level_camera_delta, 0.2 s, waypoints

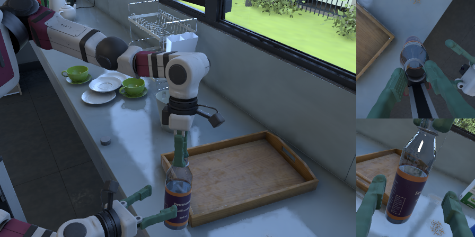R -43 582 515, 76 15 63, 64 -12 -76, 85. L 10 491 576, -3 99 -17, -18 -17 -97, 29. Camera 794, 0 55 83, 100 -1 0

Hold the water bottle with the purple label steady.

R503500505501500500500 L499498500500500500471
